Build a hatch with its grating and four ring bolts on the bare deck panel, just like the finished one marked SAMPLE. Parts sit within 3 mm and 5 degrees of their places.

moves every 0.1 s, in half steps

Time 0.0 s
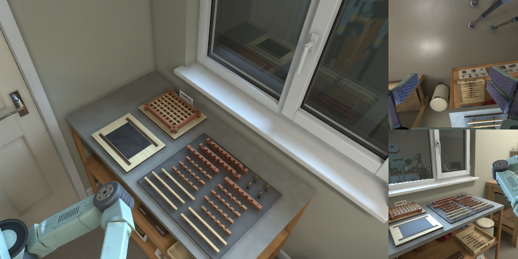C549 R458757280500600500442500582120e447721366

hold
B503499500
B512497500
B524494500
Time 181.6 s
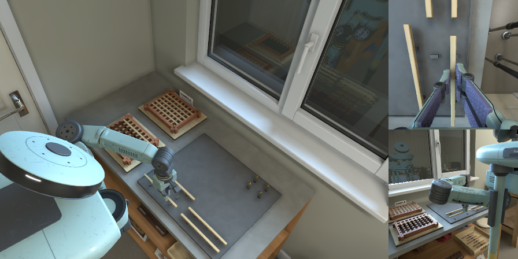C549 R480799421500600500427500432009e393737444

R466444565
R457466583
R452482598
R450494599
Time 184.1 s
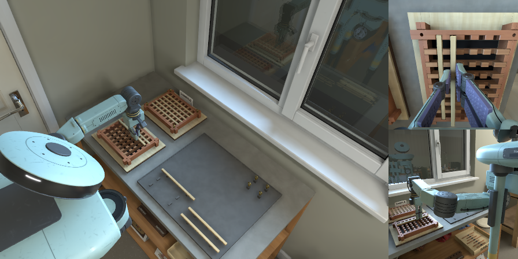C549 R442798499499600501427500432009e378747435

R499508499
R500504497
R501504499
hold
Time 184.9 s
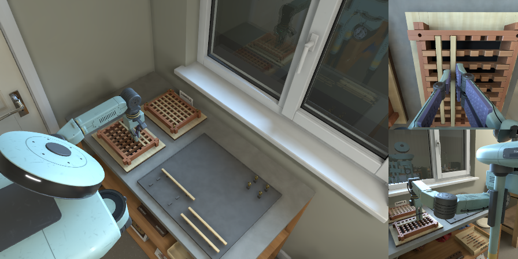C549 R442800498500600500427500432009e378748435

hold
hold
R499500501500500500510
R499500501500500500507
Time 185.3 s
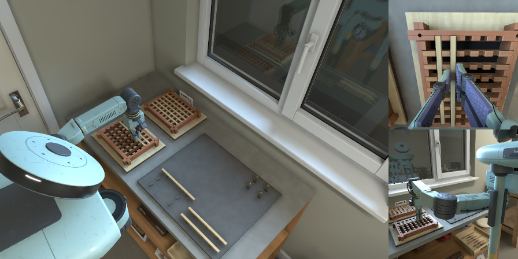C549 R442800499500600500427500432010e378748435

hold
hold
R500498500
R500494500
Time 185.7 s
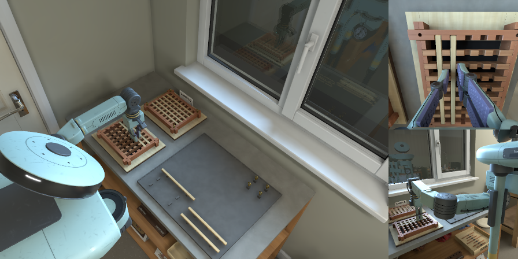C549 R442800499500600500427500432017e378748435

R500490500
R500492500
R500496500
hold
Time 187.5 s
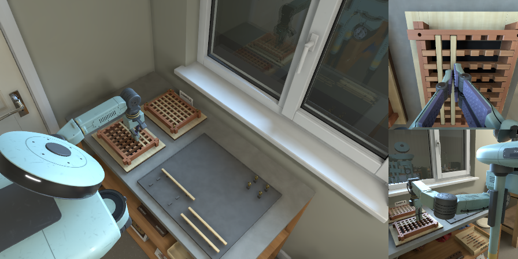C549 R442800499500600500427500432002e378748435

R508472488
R527458468
R547458445500500500523
R563470427
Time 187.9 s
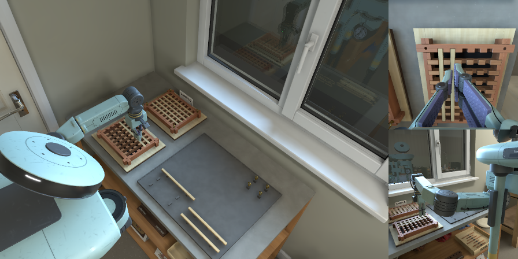C549 R447793492500600500427500432003e378744435

R570484420
R575494414
R577498413
R577500413
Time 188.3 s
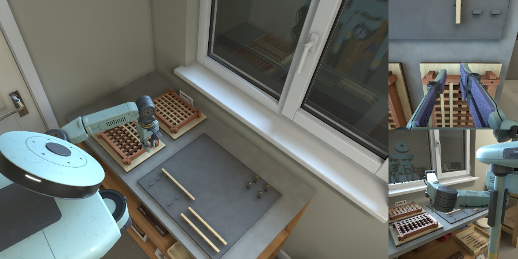C549 R462791475500600501427500432026e381741436

R575500414
R574500416
R574500416
R574502413
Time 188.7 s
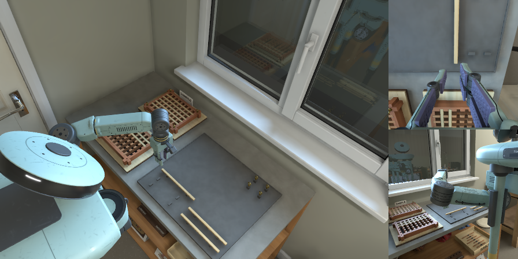C549 R478791457500600501427500432026e389737441

R574504413
R574508416
R573514417
R563524427
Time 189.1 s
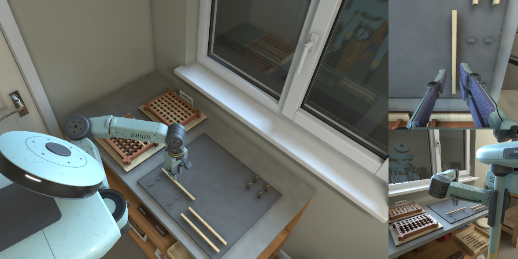C549 R493793439500600500427500432026e403733448

R548532443
R527532471
R510524490
R501512499
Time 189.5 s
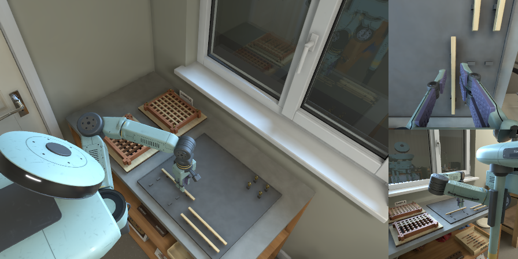C549 R500799431500600500427500432026e412734451

hold
hold
R500508500
R500518500
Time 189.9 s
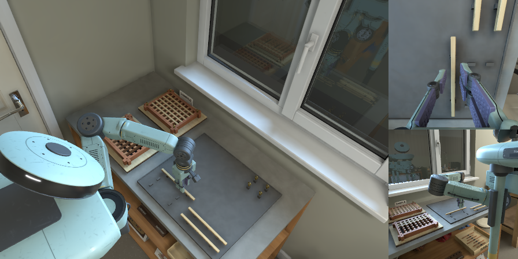C549 R500800431500600500427500432026e412734451

R500526500
R501528501
R500522500
R500514500
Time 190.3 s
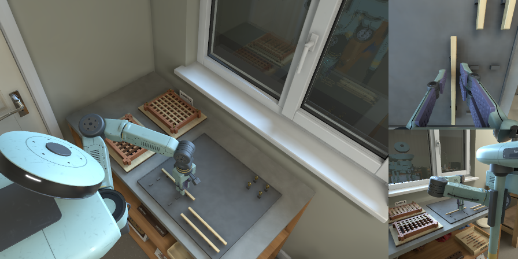C549 R500805431500600500427500432026e412736452

R500506500
hold
hold
R500500500500500500474
hold
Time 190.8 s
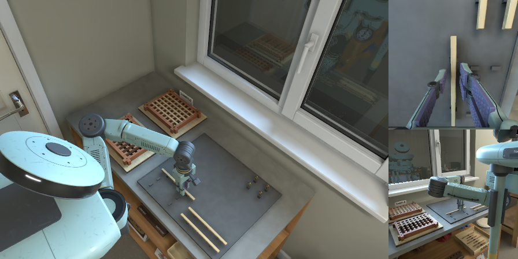C549 R500806431500600500427500432024e412737452

hold
hold
hold
hold
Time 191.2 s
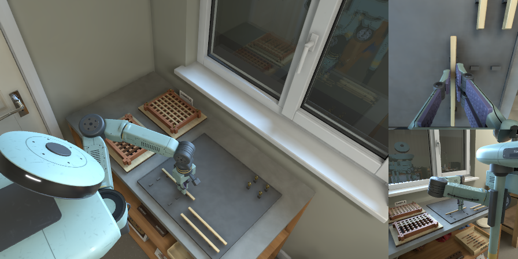C549 R500806431500600500427500432010e412737452

hold
hold
R500492500
R500476500
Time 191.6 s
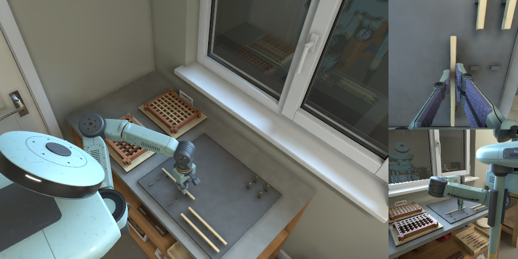C549 R500805431500600500427500432009e412737452

R492456509
R477438522
R459440541
R439454561
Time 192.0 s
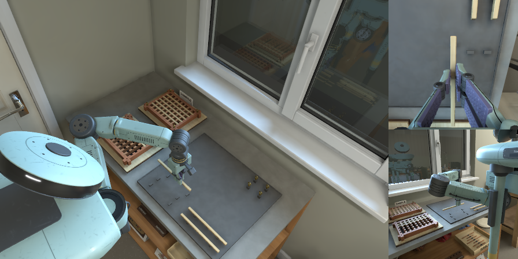C549 R494793437501600500427500432009e406733449

R427474574
R422488580501500501500
R419498580
R422500577
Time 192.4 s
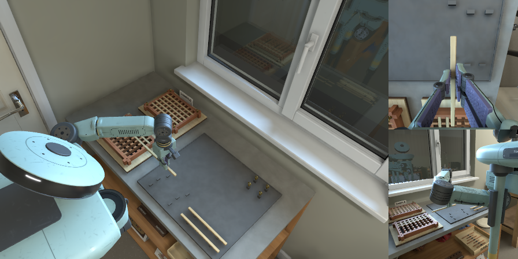C549 R477791453500600500427500432009e389737441

R423500579
R422500580
R420502581503498503500
R422502577
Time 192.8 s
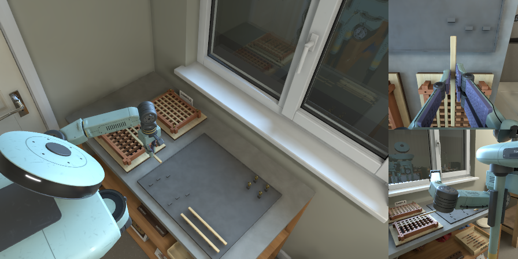C549 R461791470500600500427500431009e379741435

R422502577
R423502579
R424508577
R426514576
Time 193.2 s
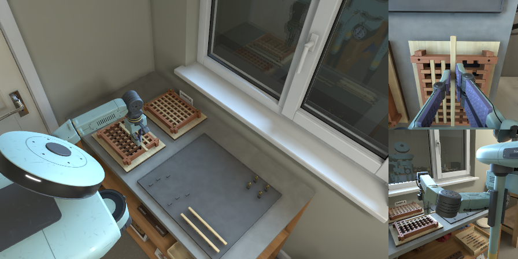C549 R444792487500600500427500431009e375744431

R441520560
R459524541
R479524522
R495516509501500501500
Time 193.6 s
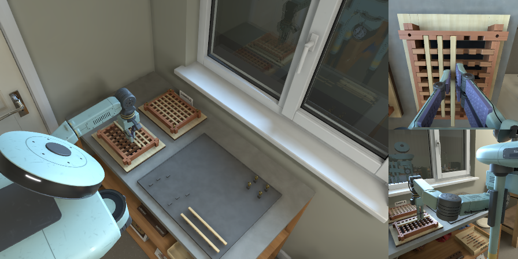C549 R437796494499600501427500431009e373747431

R500508503
hold
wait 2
R501502499
R500506497
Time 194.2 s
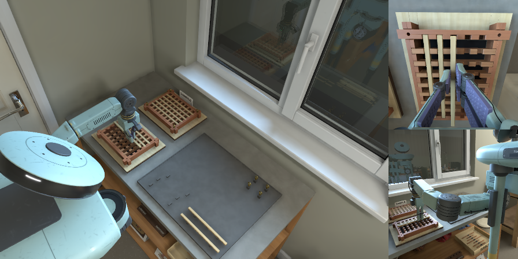C549 R437797494499600501427500431009e373748431

R500510497
R500510500
R503508500
hold
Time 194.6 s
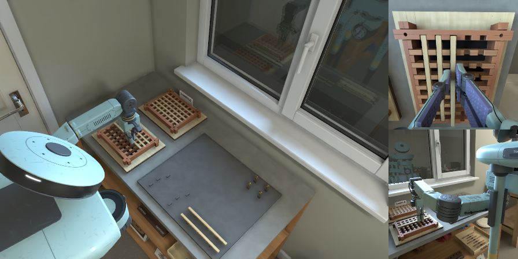C549 R437799494499600501427500431009e373748431

R503502497
R501502499499500499500
R500504500497500497500
hold
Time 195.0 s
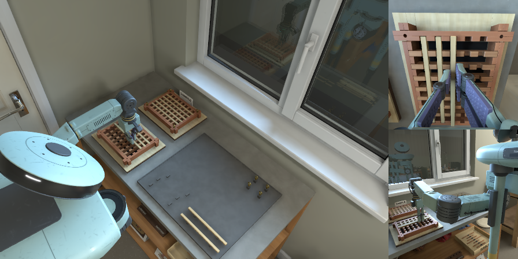C549 R437799494500600500427500431009e373749431

R500504500
hold
hold
hold
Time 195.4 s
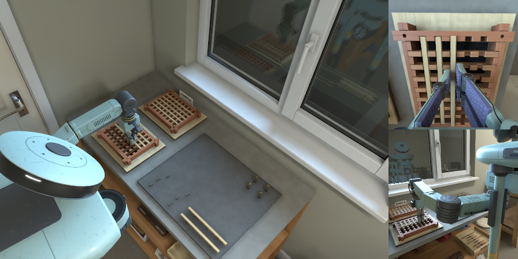C549 R437800494500600500427500431009e373749431

R500500500500500500510
R500500500500500500507
hold
hold
R499498501
